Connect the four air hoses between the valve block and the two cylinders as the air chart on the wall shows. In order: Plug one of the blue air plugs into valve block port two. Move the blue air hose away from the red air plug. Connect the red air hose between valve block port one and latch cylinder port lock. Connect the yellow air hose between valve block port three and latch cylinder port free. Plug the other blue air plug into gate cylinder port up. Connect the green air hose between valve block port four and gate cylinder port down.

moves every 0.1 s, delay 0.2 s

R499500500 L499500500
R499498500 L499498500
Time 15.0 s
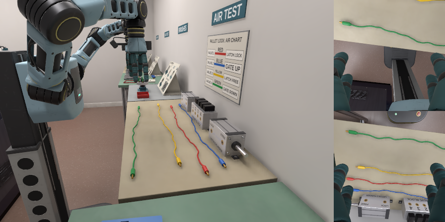C519 R469523426500600500471500596112t519434631i519566631m481566631r481434631e436480358 L450525510500600500529500404111t519566631i519434631m481434631r481566631e391484557

R499494500e501495501 L499495500e501495500
R498489500e500489500 L498489500e501489500
R498483500e501483500 L498483500e500483500
R498478500e500478500 L498477500e501478500
R499472500e500474501 L499472500e501474499
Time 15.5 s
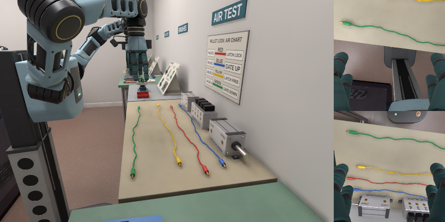C519 R469520426500600500471500596112t519434631i519566631m481566631r481434631e436477358 L450523510500600500529500404111t519566631i519434631m481434631r481566631e391481557

R499467500e499471502 L499467499e501472498
R499468500e500472502 L499469499e501472499
R499471499e500473501 L499471500e501473499
R499473499e501474500 L499473500e501474500
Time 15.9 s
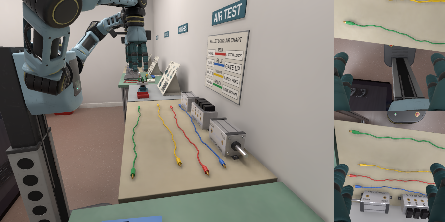C519 R469511426500600500471500596112t519434631i519566631m481566631r481434631e436468359 L450513510500600500529500404111t519566631i519434631m481434631r481566631e391472556

R499473499e500473500 L499473500e501474500
R499472500e500473501 L499472500e501473500
R499473500e501473501 L499473500e501473500
R498473500e501473501 L498472500e501473500
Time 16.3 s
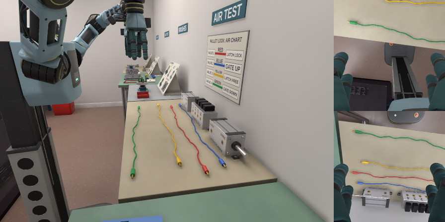C519 R469502426500600500471500596112t519434631i519566631m481566631r481434631e436459359 L450504510500600500529500404111t519566631i519434631m481434631r481566631e391463556

R498474500e501473500 L498474500e501473500
R498473500e500473501 L499473500e501473500
R499472500e500473501 L499472500e501473499
R499473500e501474501 L499473500e501474499
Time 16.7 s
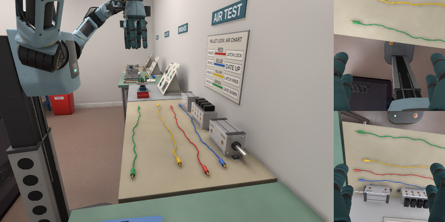C519 R469493426500600500471500596112t519434631i519566631m481566631r481434631e436450359 L450495510500600500529500404111t519566631i519434631m481434631r481566631e391454556

R499474500e501474500 L498475499e501474500
R499473500e501473500 L498473499e501474500
R499473499e500473500 L499473500e501473500
R498472499e500473501 L499472500e501473500
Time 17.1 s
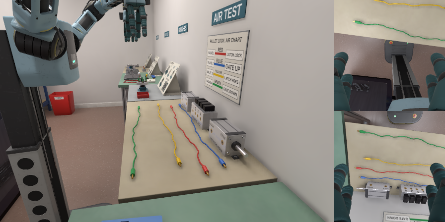C519 R469484426500600500471500596112t519434631i519566631m481566631r481434631e436442359 L450486510500600500529500404111t519566631i519434631m481434631r481566631e391445556

R498472500e500473501 L499473500e501473500
R498473500e501473501 L498473500e501473500
R499473500e501473501 L498473500e501473500
R499474500e501473500 L499474500e501473500
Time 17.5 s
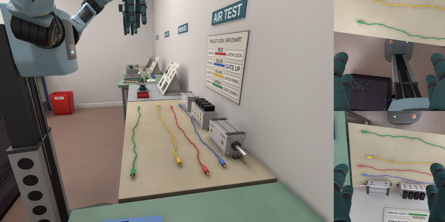C519 R469475426500600500471500596112t519434631i519566631m481566631r481434631e436432359 L450477510500600500529500404111t519566631i519434631m481434631r481566631e391436556

R499476500e501474500 L499476500e501474500
R498480500e502476499 L499480500e501476501
R498486500e502483499 L498486500e501483501
hold
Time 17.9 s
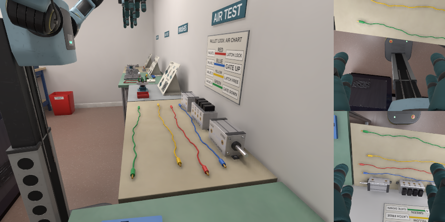C519 R469467426500600500471500596112t519434631i519566631m481566631r481434631e436426359 L450469510500600500529500404111t519566631i519434631m481434631r481566631e391429556

hold
hold
L499498499
hold
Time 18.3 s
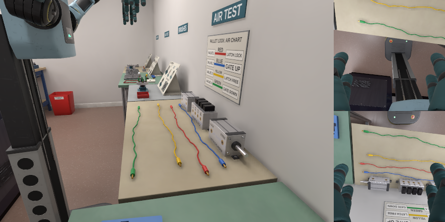C519 R469464426500600500471500596112t519434631i519566631m481566631r481434631e437422358 L450466510500600500529500404111t519566631i519434631m481434631r481566631e391425557

R499499499
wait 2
R498500500501500501500
R496502501504499503500e497500498
R494504501507499505500e494500495
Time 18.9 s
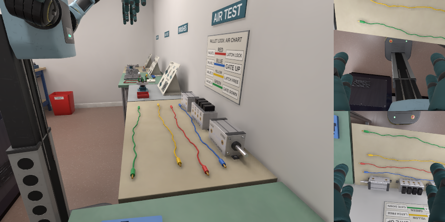C519 R469464426500600500471500596112t519434631i519566631m481566631r481434631e437422358 L450466510500600500529500404111t519566631i519434631m481434631r481566631e391425557

R493506502510499508500e492500492
R492507503514499510500e490502489
R492507505519500511500e488503487
R492505507524501512500e485505484
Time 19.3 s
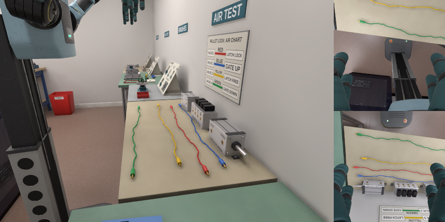C519 R468466427491599511471487595112t519434631i519566631m481566631r481434631e434422356 L450466510500600500529500404111t519566631i519434631m481434631r481566631e391425557

R494502510529503513500e483507481
R498498511534506513500e482510479
R504493512539509511500e481513477
R512487511543514509500e479516476
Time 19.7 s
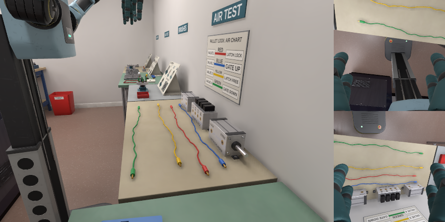C519 R465467431478589541477455586112t519434631i519566631m481566631r481434631e429424350 L450466510500600500529500404111t519566631i519434631m481434631r481566631e391425557

R522482508546519508500e479519476
R533479502547525507500e480523476
R544480493546531506500e481527476
R555486482544537507500e483530476
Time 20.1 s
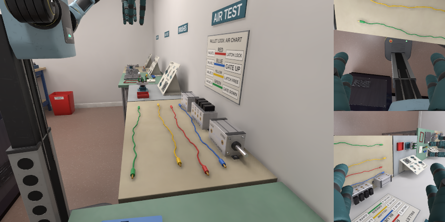C519 R472461435483554583498416554112t519434631i519566631m481566631r481434631e421430341 L450466510500600500529500404111t519566631i519434631m481434631r481566631e391425557

R561498471539542509500e485533478
R564516462533545514500e488536480
R561538457525546519500e490538482
R552562458517544526500
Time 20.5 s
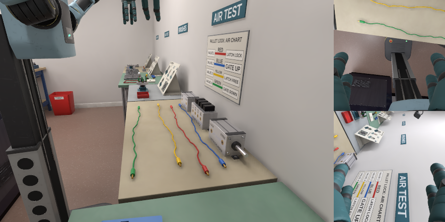C519 R493458427522509597520402505112t519434631i519566631m481566631r481434631e416441334 L450466510500600500529500404111t519566631i519434631m481434631r481566631e391425557

R539585463509540532500
R523606470499535537500
R507621476486529541500
R492622480474520541500e509536496
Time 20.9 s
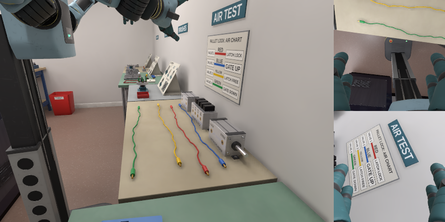C519 R510483413563510577545415474112t519434631i519566631m481566631r481434631e415453329 L450466510500600500529500404111t519566631i519434631m481434631r481566631e391425557

R482610480466510537500e513531499
R475591477462502533500e514525500 L498500501
R472572474462496530500e517519503
R471555471463492528500e518516504
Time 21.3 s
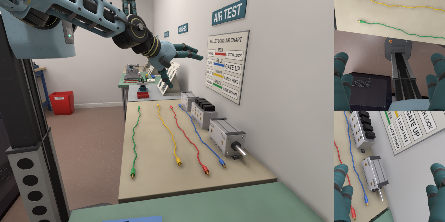C519 R506522405560558555575435488112t519434631i519566631m481566631r481434631e418464329 L450466510500600500529500404111t519566631i519434631m481434631r481566631e391425557

R470541469465490526500e519513505
R470529469469488524500e518510505
R472520470472488522500
R474512473476489520500
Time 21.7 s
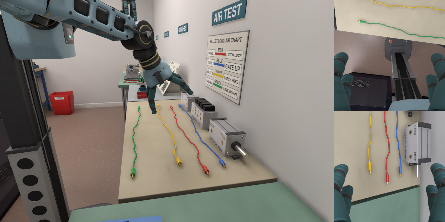C519 R497538396536588533590458515112t519434631i519566631m481566631r481434631e422468329 L450466510500600500529500404111t519566631i519434631m481434631r481566631e391425557

R477506476479490518500
R480502479483491515500
R484499483486493512500
R489498487490495509500
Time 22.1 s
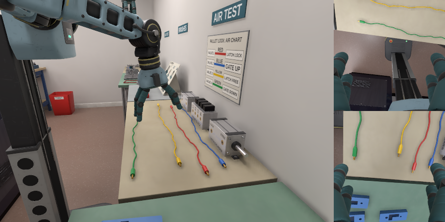C519 R487543386509599509592489537112t519434631i519566631m481566631r481434631e427470331 L450466510500600500529500404111t519566631i519434631m481434631r481566631e391425557

R493498492494497505500
hold
R498499499498499501500
hold
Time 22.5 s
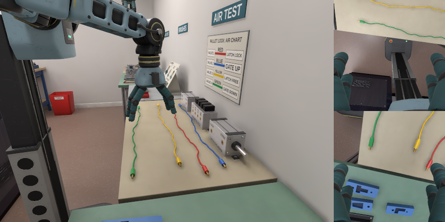C519 R484543382500600501591499542112t519434631i519566631m481566631r481434631e428470332 L450466510500600500529500404111t519566631i519434631m481434631r481566631e391425557

hold
hold
hold
hold
R498499501
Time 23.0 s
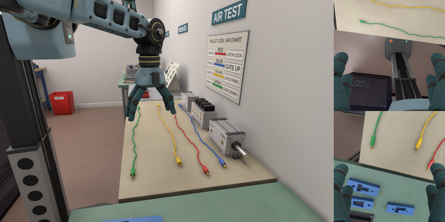C519 R484543382500600500591500542112t519434631i519566631m481566631r481434631e429471332 L450466510500600500529500404111t519566631i519434631m481434631r481566631e391425557

R498498501
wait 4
L498501498498499500500
L499504491493498500500
L499508480485496501500
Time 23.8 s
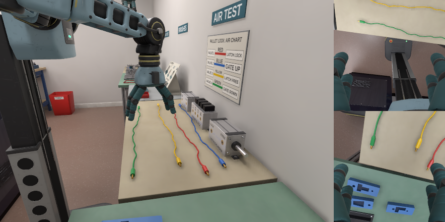C519 R484543382500600500591500542112t519434631i519566631m481566631r481434631e429471332 L450466509500600500529500404111t519566631i519434631m481434631r481566631e391425557

L500510467476493503500
L500510454467488506500e506515510
L502504443458482509500e505519512
R498500500 L505495437450475514500e505524515
